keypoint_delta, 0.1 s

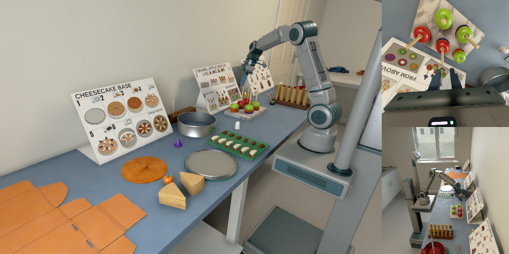R 334 357 1468, -27 96 2, -6 0 -100, 22. Base. Camera 544, 1 42 91, 100 -3 0

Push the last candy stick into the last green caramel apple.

R454491475501500502498500502 B500500500
